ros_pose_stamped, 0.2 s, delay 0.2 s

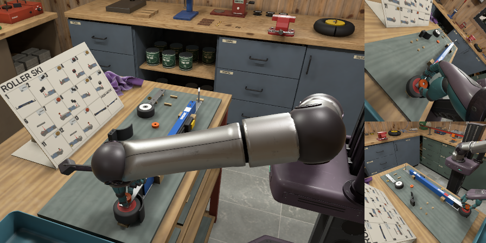R 487 320 93, 1 1 -100, 31 -95 -1, 19, tips 14 29 124, 24 63 125, 6 64 125, -10 43 56, -22 42 51. Base. Camera 176 784 676, 27 -79 -55, -94 -33 1
pose: {position: {x: 0.4866, y: 0.3195, z: 0.0932}, orientation: {x: -0.988, y: -0.157, z: -0.005, w: 0.004}}
gripper: {position: 0.0195}
thumb: {thumb_x: 0.0141, thumb_y: 0.0288, thumb_z: 0.1241}
index: {index_x: 0.0237, index_y: 0.0627, index_z: 0.1252}
middle: {middle_x: 0.0058, middle_y: 0.0639, middle_z: 0.1253}
ring: {ring_x: -0.0098, ring_y: 0.0430, ring_z: 0.0559}
little: {little_x: -0.0221, little_y: 0.0423, little_z: 0.0509}
base: {forward: 0.0000, left: 0.0000, turn_left: 0.000}

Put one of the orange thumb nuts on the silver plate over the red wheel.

pose: {position: {x: 0.4856, y: 0.3198, z: 0.0923}, orientation: {x: -0.949, y: 0.315, z: 0.000, w: 0.001}}
gripper: {position: 0.0050}
thumb: {thumb_x: 0.0166, thumb_y: 0.0426, thumb_z: 0.1203}
index: {index_x: 0.0224, index_y: 0.0559, index_z: 0.1232}
middle: {middle_x: 0.0057, middle_y: 0.0572, middle_z: 0.1229}
ring: {ring_x: -0.0100, ring_y: 0.0424, ring_z: 0.0558}
little: {little_x: -0.0218, little_y: 0.0423, little_z: 0.0508}
base: {forward: 0.0001, left: 0.0000, turn_left: 0.000}
